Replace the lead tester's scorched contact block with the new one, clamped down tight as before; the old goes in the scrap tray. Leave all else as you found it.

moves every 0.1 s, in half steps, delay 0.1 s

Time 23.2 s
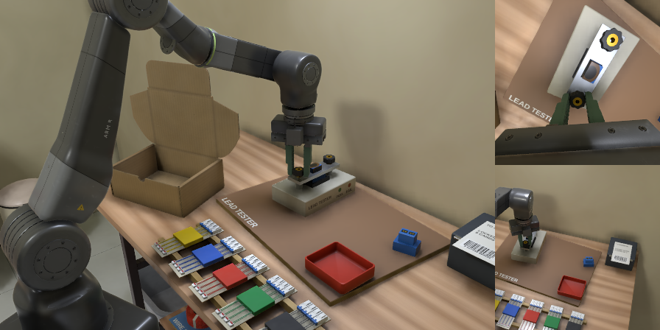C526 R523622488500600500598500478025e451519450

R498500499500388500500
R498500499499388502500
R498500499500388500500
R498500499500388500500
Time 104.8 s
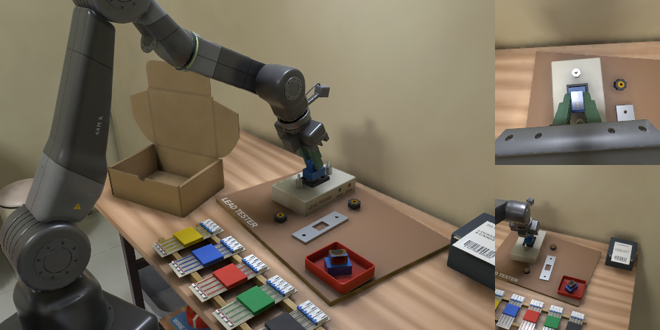C526 R533621497533590528564500423019e446515445

hold
R499500497
R501504498
R500508500
R498510499
R498510499
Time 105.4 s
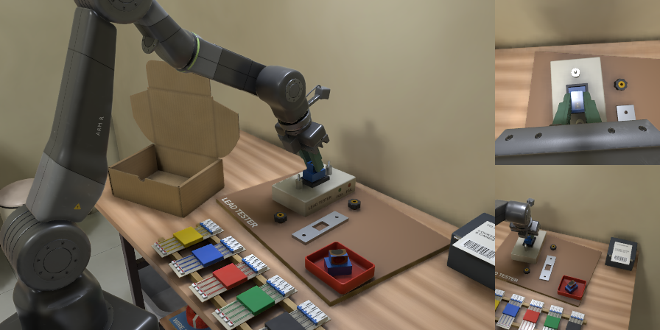C526 R533622497533590528564500423019e447516446

R498510499
hold
hold
R496500498500500500514
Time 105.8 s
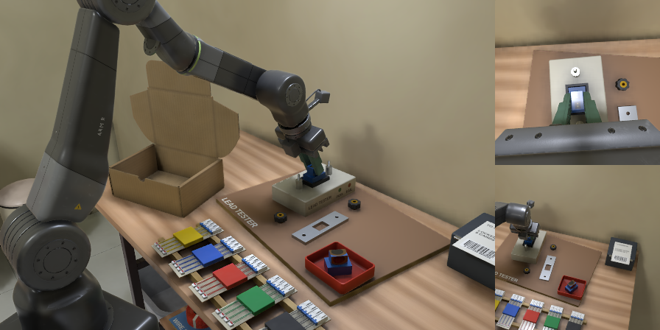C526 R533624497533590528564500423019e448516446

hold
hold
hold
hold
hold
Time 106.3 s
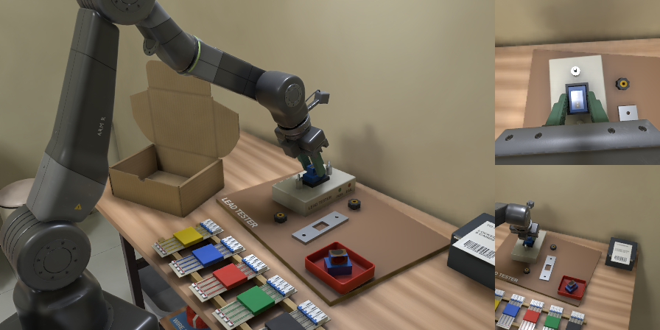C526 R533624497533590528564500423033e447516446

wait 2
R498490499
R498478499500500500524
R498460495
R499448488499500502500
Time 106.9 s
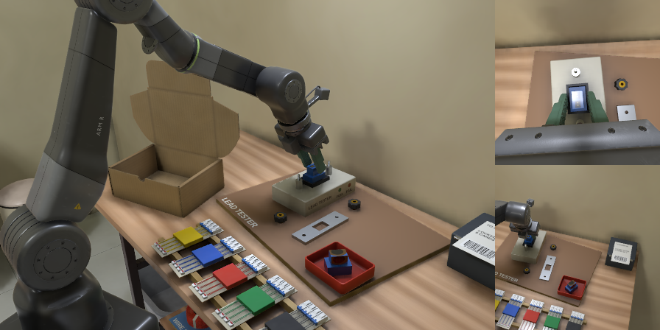C526 R533621497533590528564500423033e447516446

R496454470
R496474447499500502500
R496504423496500503500
R497530408496500503500
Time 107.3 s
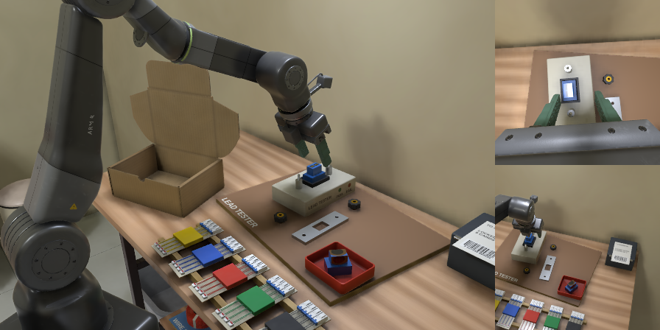C526 R533614488532591527564500423057e443513440

R496544399498500504500
R495548401498500504500
R494550418
R495552440497500501500
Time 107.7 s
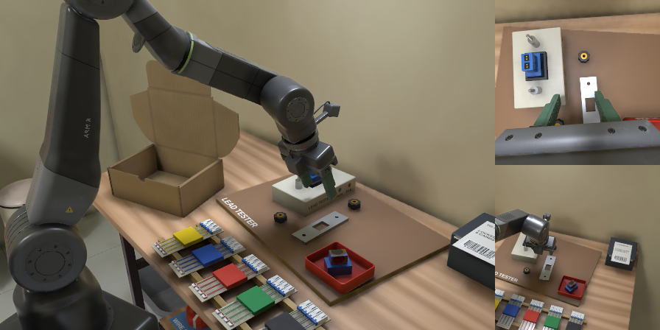C526 R533624467529592526564501423057e444512434

R496542465
R499528484497502501500
R496514494
hold
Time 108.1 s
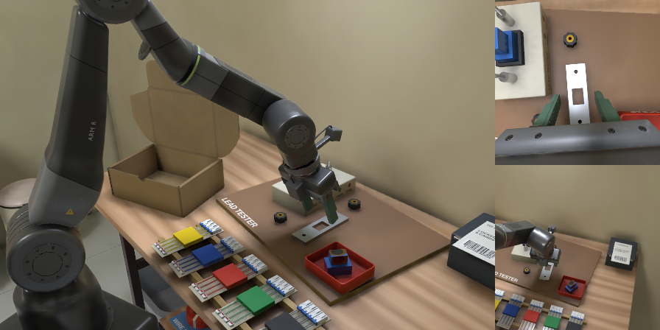C526 R532632461529593524564500423057e449513433

hold
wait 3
R499500502
hold
hold
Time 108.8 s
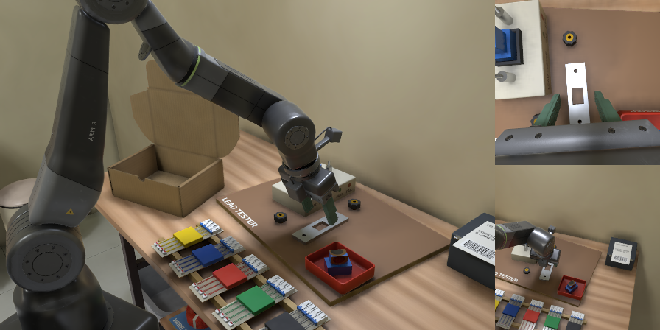C526 R532632461529593524564500423057e449514433

R500498500
hold
R498500499
R496506498
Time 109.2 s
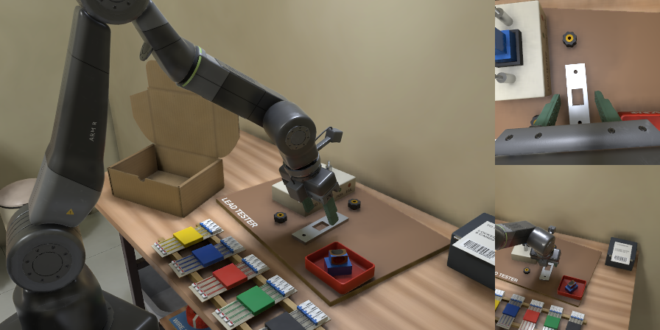C526 R533632461529593524564500423057e449514434

R498516499
R498524499
R497528501
R497522501
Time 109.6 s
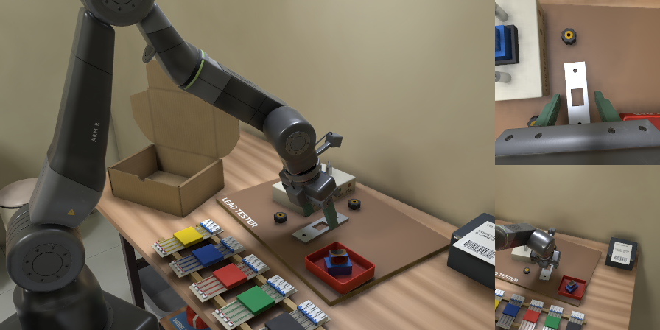C526 R532635461529593524564500423057e452515434

R498512499
R498504499
hold
R497500501500498500476
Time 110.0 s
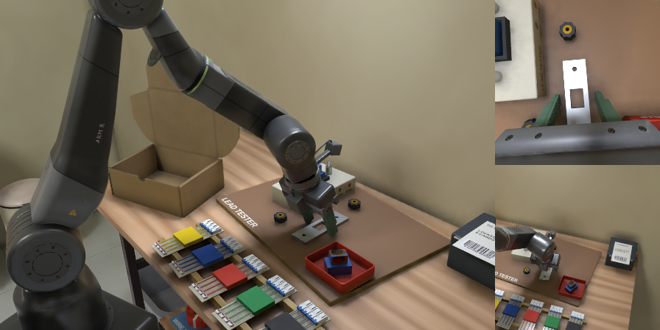C526 R532639461529593524564500423057e454516436

hold
R498498499500500500500
hold
R498498499
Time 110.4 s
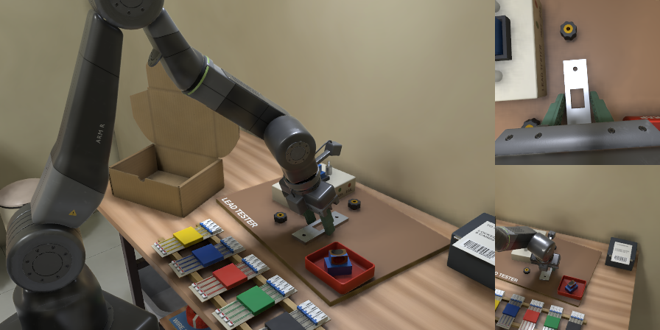C526 R532639461529593524564500423039e454516436

hold
R498498499500500500493
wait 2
R496490503500500500504
R497476505
R498454514
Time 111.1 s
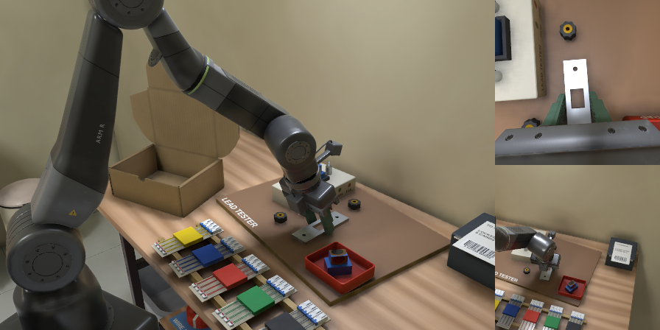C526 R532639461528593524564500423039e453516435

R500436524
R501424540
R500422557
R498434576
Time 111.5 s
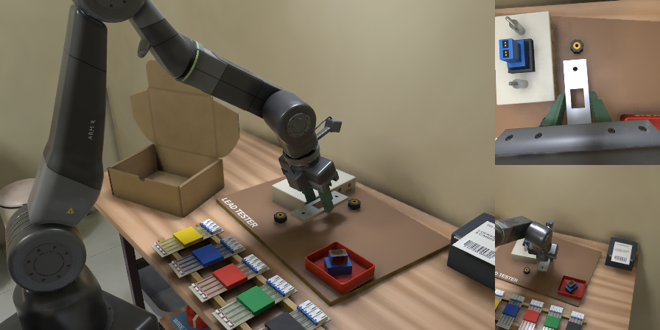C526 R533626466528593524564500423039e447513434

R501450589
R503472594
R500490590
R499504572
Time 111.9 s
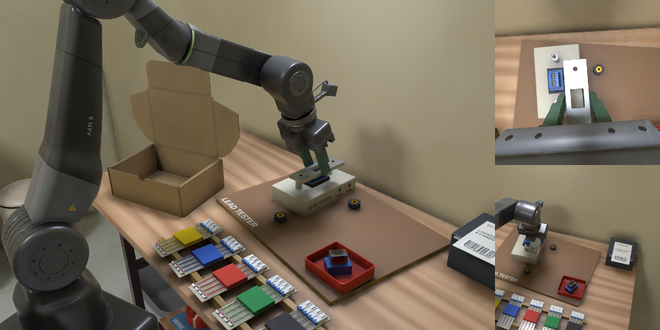C526 R533615485528593524564500423039e444513439

R500512548
R500510524
R498506508
R497502501
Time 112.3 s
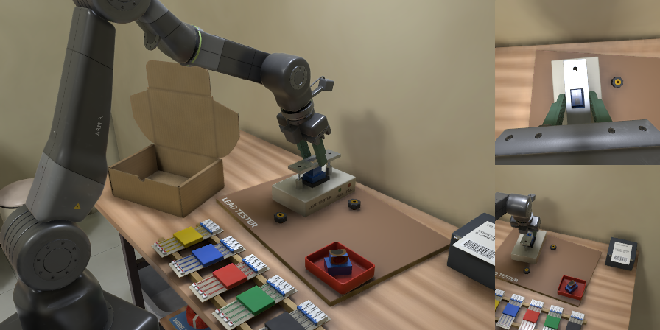C526 R533617496528593524564500423039e446515445

hold
hold
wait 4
R497498496
hold
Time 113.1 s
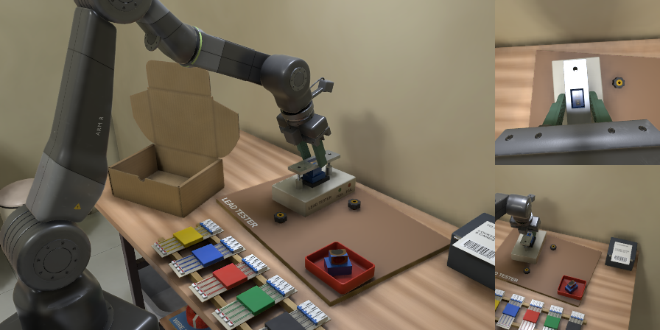C526 R533618497528593524564500423039e446515445

hold
hold
R498500499
R496504498
R496508500
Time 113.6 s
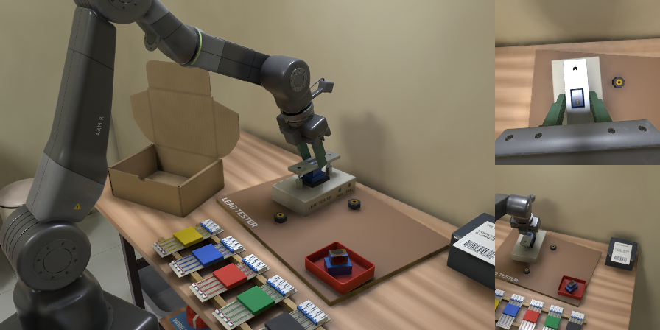C526 R533618496528593524564500423039e446515445

R497508501
R498510499
R499510497
R498508499
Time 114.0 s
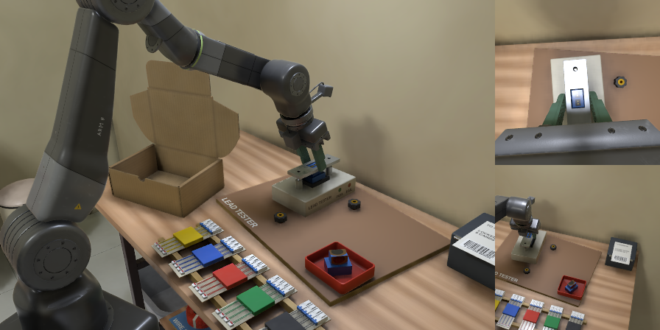C526 R533621496528593524564500423039e447516446

R498508499
R496508498
R496508498
R498506499
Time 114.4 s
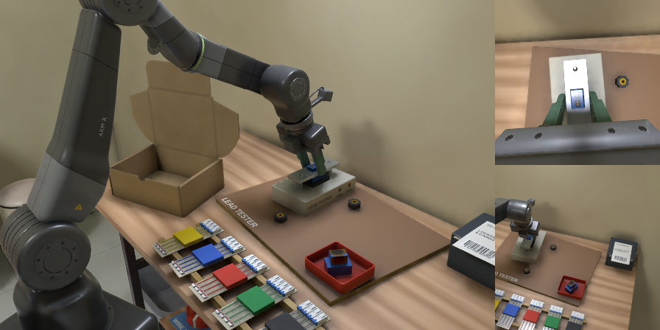C526 R533623496528593524564500423039e448517447

R498502499
hold
hold
R498498499500500500513
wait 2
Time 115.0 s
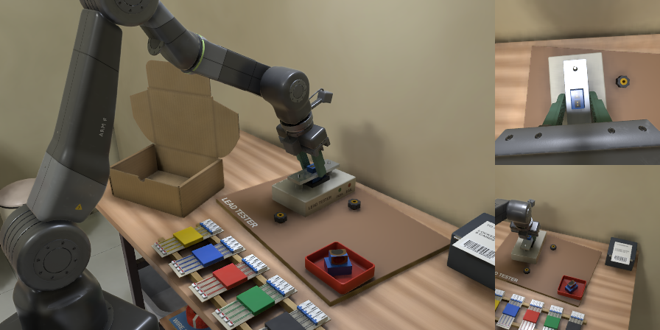C526 R533624496528593524564500423039e448517447

hold
hold
hold
R496492498498498499500
R497482496496494498500
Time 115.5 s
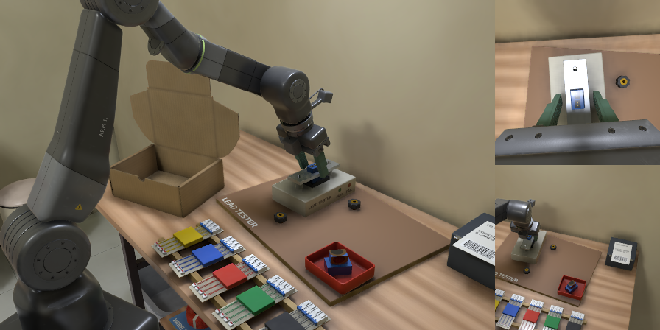C526 R533624496528593524564500423052e449517447

R491470491492482498500
R484466482485466500500
R470472464478448501500
R458486447472434503500
